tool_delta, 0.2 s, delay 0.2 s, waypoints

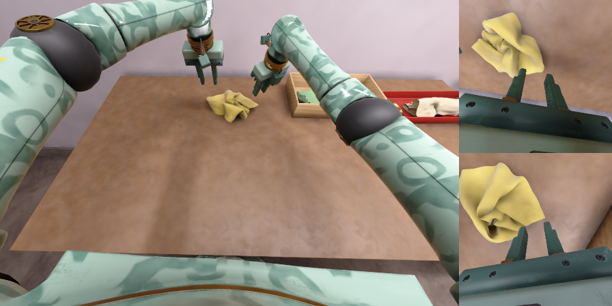R 112 391 527, -17 95 24, 85 2 53, 29. L -71 343 517, 4 99 16, -100 3 7, 33. Base. Camera 479, 0 84 54, 100 0 0

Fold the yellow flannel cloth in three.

R501492540503506482500 L501501499500500500501 B500501500
